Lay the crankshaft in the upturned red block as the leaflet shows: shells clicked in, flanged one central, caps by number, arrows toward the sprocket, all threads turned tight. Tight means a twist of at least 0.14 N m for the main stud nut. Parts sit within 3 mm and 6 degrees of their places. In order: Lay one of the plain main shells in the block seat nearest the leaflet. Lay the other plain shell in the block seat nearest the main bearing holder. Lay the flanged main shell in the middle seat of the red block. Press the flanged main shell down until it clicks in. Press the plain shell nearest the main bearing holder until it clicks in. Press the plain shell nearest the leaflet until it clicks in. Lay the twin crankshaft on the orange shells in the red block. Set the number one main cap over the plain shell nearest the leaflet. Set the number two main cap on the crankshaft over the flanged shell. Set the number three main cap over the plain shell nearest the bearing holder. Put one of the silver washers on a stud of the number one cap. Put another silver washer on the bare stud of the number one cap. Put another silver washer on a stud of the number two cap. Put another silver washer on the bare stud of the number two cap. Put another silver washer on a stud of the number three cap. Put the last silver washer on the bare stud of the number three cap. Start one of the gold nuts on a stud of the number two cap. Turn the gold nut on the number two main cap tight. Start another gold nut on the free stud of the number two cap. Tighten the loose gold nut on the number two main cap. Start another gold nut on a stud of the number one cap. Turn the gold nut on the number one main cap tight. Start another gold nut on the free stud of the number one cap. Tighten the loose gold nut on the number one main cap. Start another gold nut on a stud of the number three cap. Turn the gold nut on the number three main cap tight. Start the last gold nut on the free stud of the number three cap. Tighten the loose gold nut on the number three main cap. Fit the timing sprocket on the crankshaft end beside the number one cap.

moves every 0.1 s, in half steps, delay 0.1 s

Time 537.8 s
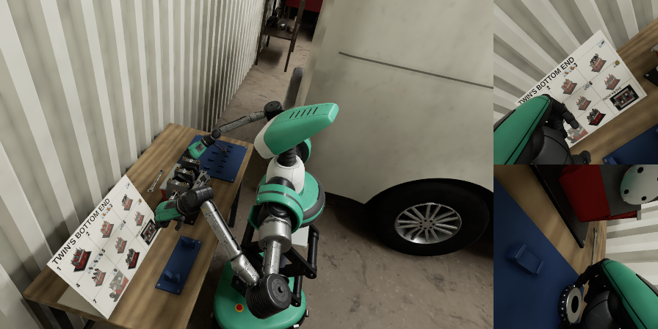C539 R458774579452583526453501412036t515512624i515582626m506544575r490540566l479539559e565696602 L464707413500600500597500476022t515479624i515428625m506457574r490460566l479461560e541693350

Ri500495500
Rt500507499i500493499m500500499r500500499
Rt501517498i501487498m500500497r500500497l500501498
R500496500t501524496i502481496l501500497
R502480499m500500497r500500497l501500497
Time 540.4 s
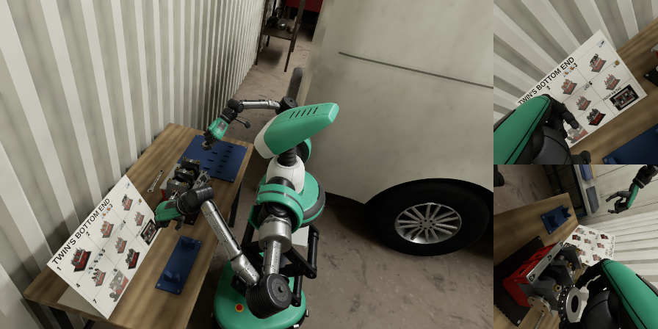C539 R484713538445583509486501401032t515514624i515578625m506545563r490543556l478541551e579688603 L464707413500600500597500476022t515479624i515428625m506457574r490460566l479461560e541693350

B501515500
B502525501
B503535502
B503544501
B503550501
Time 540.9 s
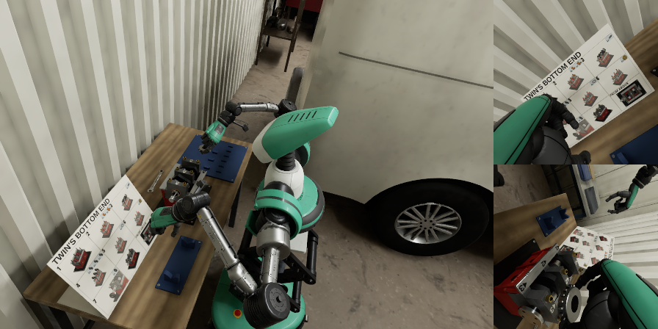C539 R481713529445583508486500401032t516514624i515578625m506545563r490543556l478541551e576688593 L461707403499600499597500476022t515479624i515428625m506457574r490460566l479461560e539693339

B504554502
B504556502
B504557501
B504555501
B504551502
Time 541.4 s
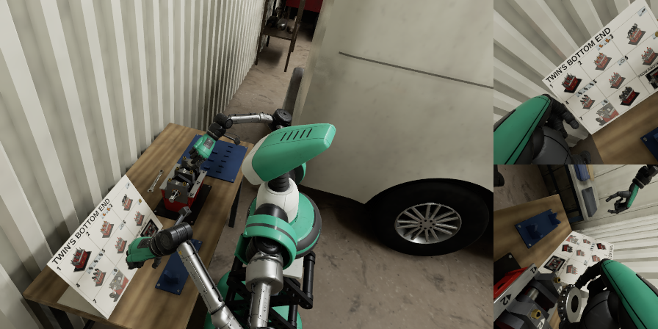C539 R472713499445583508486501401032t515514624i515578625m506545563r490543556l478541551e567688565 L452708374500600500597500477022t515479624i515428625m506457574r490460566l479461560e531693311

B503546502
B503539501
Rt500523496 B502529501
B501519501
hold
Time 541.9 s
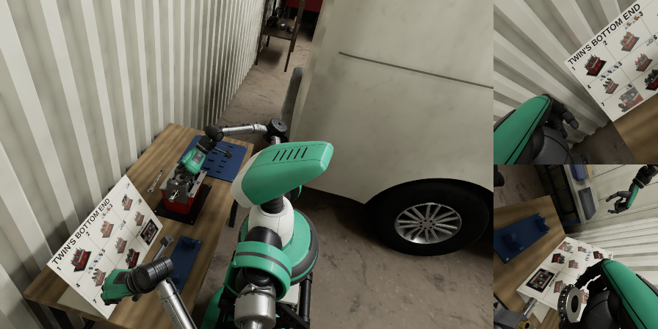C539 R464712476445583508487501401032t515514624i515578625m506545563r490543556l478541551e559688543 L446708350500600500597500477022t515479624i515428625m506457574r490460566l479461560e524693289

hold
hold
hold
hold
hold
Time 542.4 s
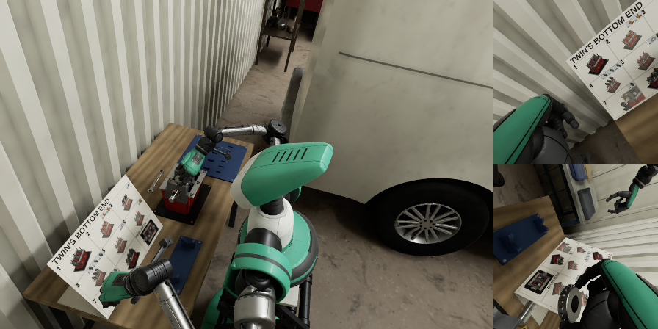C539 R464713475445583508487500401032t515514624i515578625m506545563r490543556l478541551e559688541 L446707350500600499597500477022t515479624i515428625m506457574r490460566l479461560e524693287

hold
hold
R501504497509498496500
R498512490522496490500
R494518483535492484500
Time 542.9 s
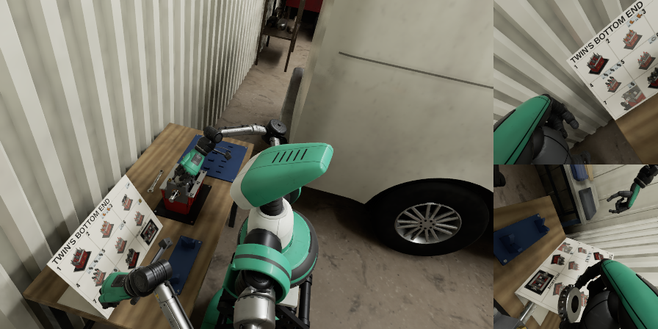C539 R464713475446584509488503401032t515514624i515578625m506545563r490543556l478541551e557687541 L446707349500600500597500477022t515479624i515428625m506457574r490460566l479461560e524693287

R495524478544490480500
R493530475554490478500
R493534475559490475500e388432452
R495536474558488473500e390432436
R495536474558488473500
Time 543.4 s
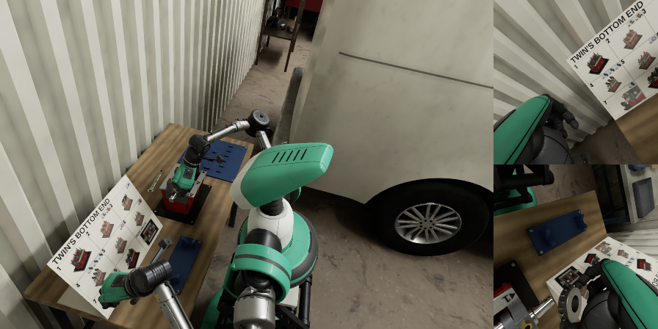C539 R463720471459583538499541409032t514515624i515579626m506545563r490543556l478541551e533674534 L446707349500600500597500477022t515479624i515428625m506457574r490460566l479461560e524693287

R495538474561488474500
R495538474561488474500
R495538474558488473500e407480388
R496540476558488473500e417492380
R494542481558488473500
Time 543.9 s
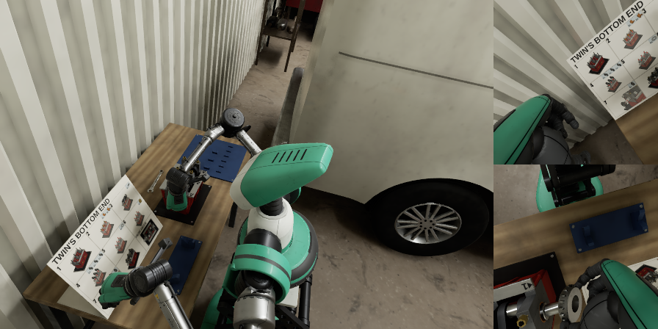C539 R461731465472556578526583450032t514515624i515579626m506545563r490543556l478541551e504663508 L445708349500600500597500477022t515479624i515428625m506457574r490460566l479461560e524693287

R486546489553488476500
R472550511536492483500
R463548530519494494500t503522496
R467534535507496497500
R478520525
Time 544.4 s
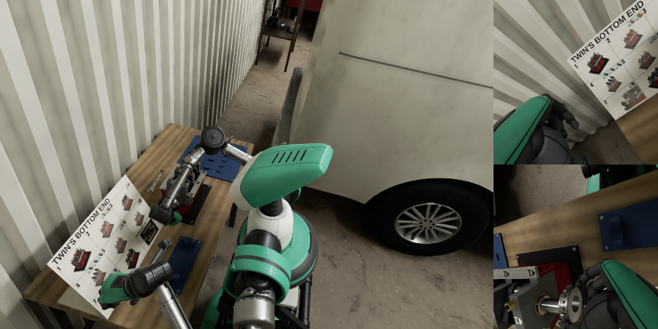C539 R455742466473526593544589489032t513515624i515579626m506545563r490543556l478541551e490671486 L445708349500600500597500477022t515479624i515428625m506457574r490460566l479461560e524693287

R490508511
hold
hold
hold
hold
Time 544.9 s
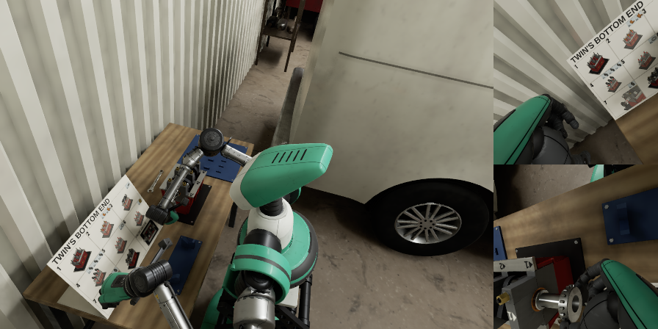C539 R452745469472525593545589490032t514515624i515579626m506545563r490543556l478541551e490673487 L445708349500600500597500477022t515479624i515428625m506457574r490460566l479461560e524693287

R502498504499500503500
R503496507
R505496511e505490506
R505498511
R504500509
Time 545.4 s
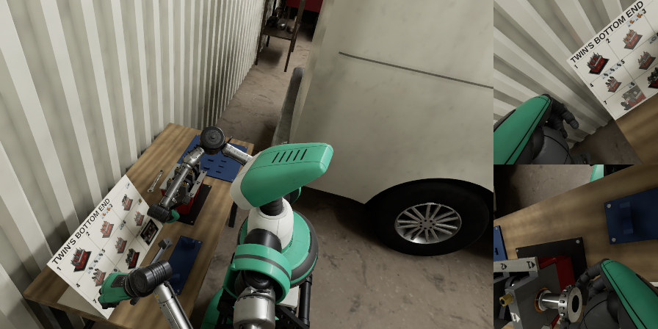C539 R453745471472525592544589489032t514515624i515579626m506545563r490543556l478541551e490672488 L445707349500600500597500477022t515479624i515428625m506457574r490460566l479461560e524693287

R503500512
R503498512
R503498512
R503498512
R503498512
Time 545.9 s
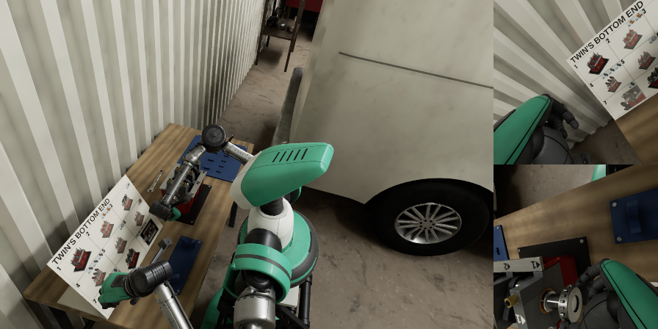C539 R454745474472525592544589489032t514515624i515579626m506545563r490543556l478541551e491671491 L445708349500600500597500477022t515479624i515428625m506457574r490460566l479461560e524692287

R502498510t504522496
R502498510
R505498511
R505498511
R503498512
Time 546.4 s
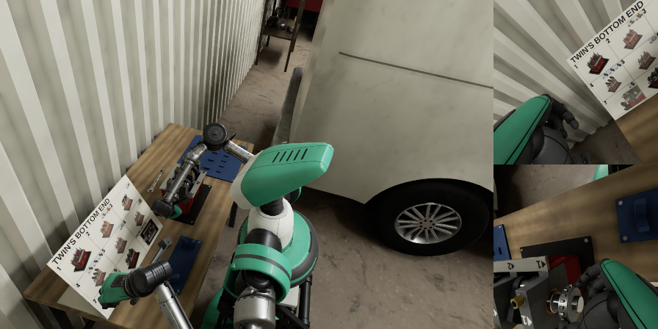C539 R454745477472525592544589489032t515515624i515579626m506545563r490543556l478541551e492670493 L445708349500600500597500477022t515479624i515428625m506457574r490460566l479461560e524692287

R503498512
R504498509
R504500509
R503500512
R503498512
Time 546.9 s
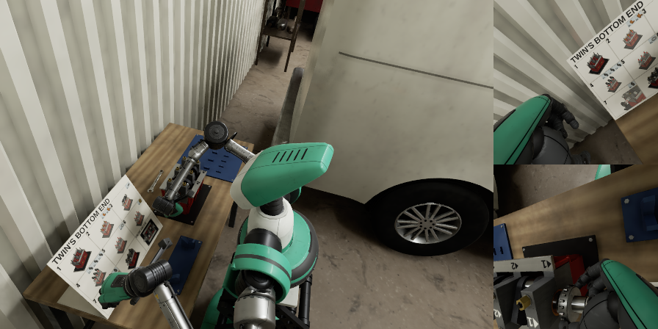C539 R455745480472525592544589489032t516515624i515579626m506545563r490543556l478541551e494670495 L445708349500600500597500477022t515479624i515428625m506457574r490460566l479461560e524692287

R505498511t501522496i503477495
R504498509
hold
hold
hold
R500498511502502499500
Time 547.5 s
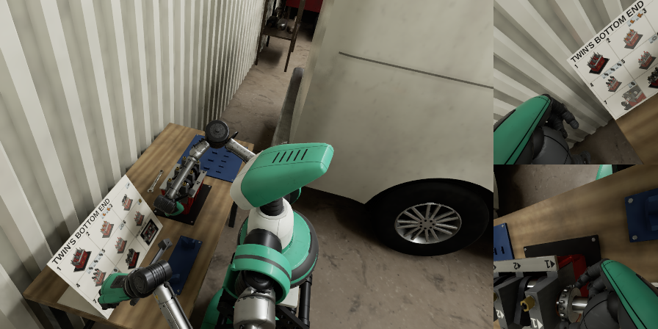C539 R455745481471525592544589489032t514515624i515579625m506545562r490543556l478541551e494670497 L445708349500600500597500477022t515479624i515428625m506457574r490460566l479461560e524692287

hold
R500498511
hold
hold
R501500502500500500500
hold
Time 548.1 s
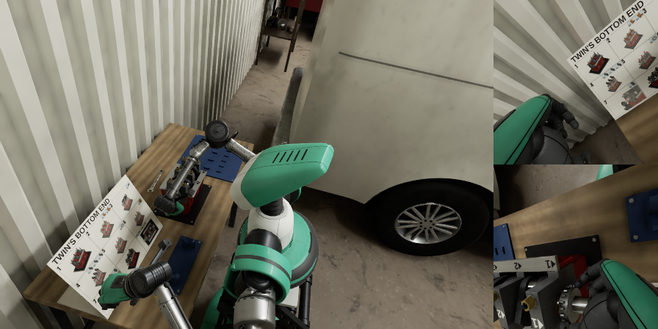C539 R456745481472525593544589490032t514515624i515579625m506546561r490543556l478541551e494670497 L445708349500600500597500477022t515479624i515428625m506457574r490460566l479461560e524692287

hold
R502498504
R500498500
Rt505522496
hold
hold
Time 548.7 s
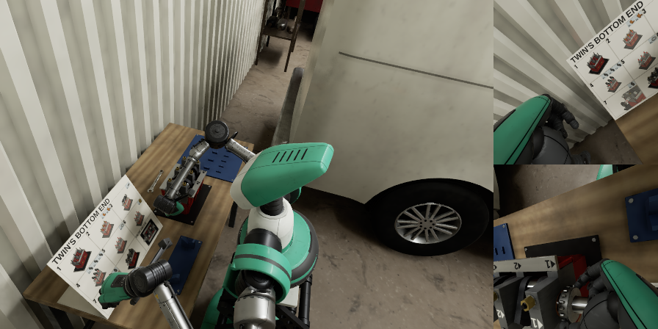C539 R455745481472525593544589490032t515515624i515579625m506545562r490543556l478541551e494670497 L445708349500600500597500477022t515479624i515428625m506457574r490460566l479461560e524692287

hold
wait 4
R501498506t502514498i501486498
R501498511501502502500t500502500i500498500
R501498511t500499500i500501500
Rt500498500i500501500
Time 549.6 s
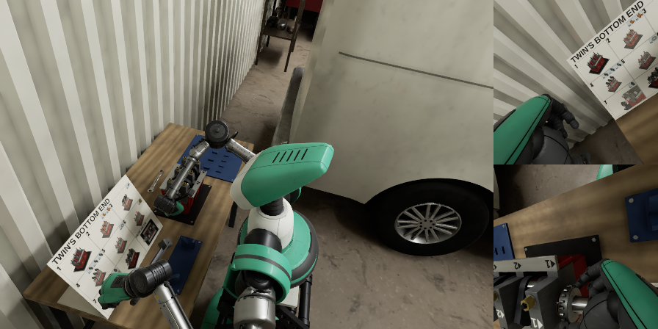C539 R455745481472525593544589490033t515514624i515580625m506545562r490543556l478541551e494670497 L445708349500600500597500477022t515479624i515428625m506457574r490460566l479461560e524692287

Rt501498500i501501500
Rt501497500i501502500
R499498498t500493500i500507500m500500502r500498502l500499501
R500496487t500492500i500508500m500498508r500499504l500499503
R502496471499500498500i500506500m500498511r500497505l501497504
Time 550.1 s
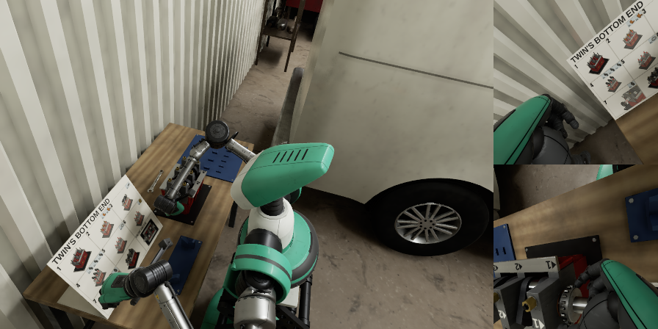C539 R456745481472524593544589490040t515510624i516584626m506545562r490542556l478541551e494670497 L446707349500600500597500477022t515479624i515428625m506457574r490460566l479461560e524692287

R508494455i500502500m500498508r500499506l501499506
R513486441t500499500m500500505l500500504
R520478438r500500504l500500502
R532468444l500500502e497480470
R540460453r500500502
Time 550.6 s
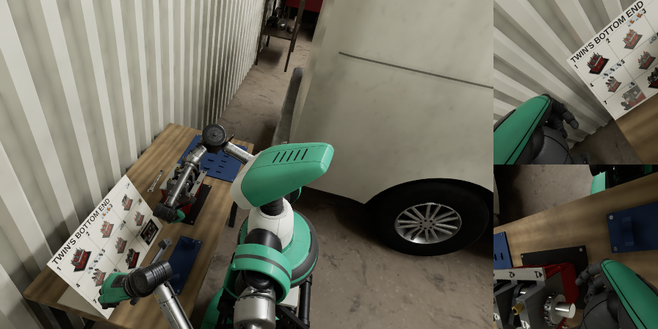C539 R459742469472525593545589490047t515504624i515589626m506543573r490540564l478539557e491670490 L445708349500600500597500477022t515479624i515428625m506457574r490460566l479461560e524692287

R543460463
R540462471r500500501
R531468477
R525476482
R514488492
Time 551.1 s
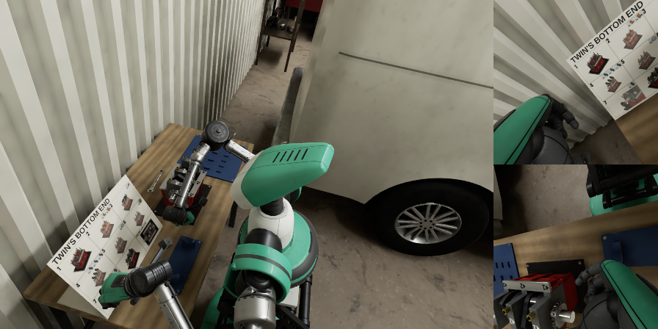C539 R469732459471525592545589490048t515504624i515589626m506543574r490540566l478539559e493664486 L446707349500600500597500477022t515479624i515428625m506457574r490460566l479461560e524692287

hold
hold
hold
hold
hold
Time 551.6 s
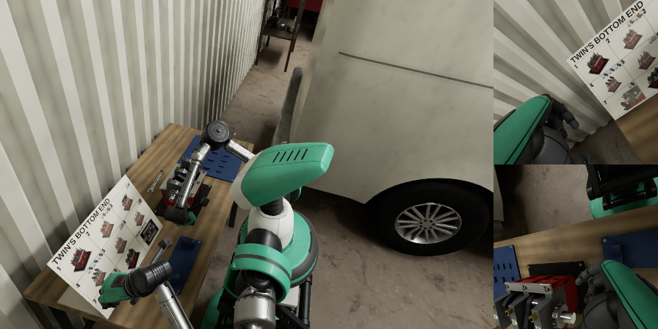C539 R471730458472525593545589490048t515504624i515589626m506543574r490540566l478539559e493664486 L445708349500600500597500477022t515479624i515428625m506457574r490460566l479461560e524692287

hold
hold
hold
hold
hold
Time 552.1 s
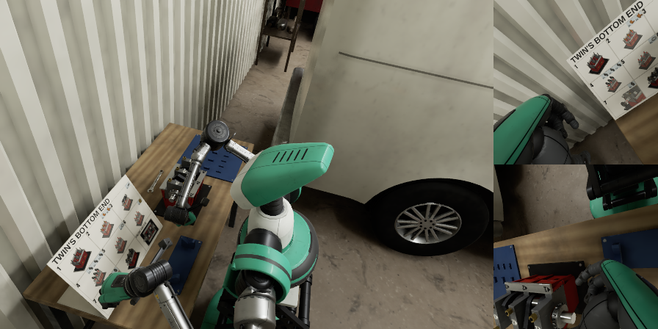C539 R471730458472525593545589490048t515504624i515589626m506543574r490540566l478539559e493664486 L445708349500600500597500477022t515479624i515428625m506457574r490460566l479461560e524692287

done
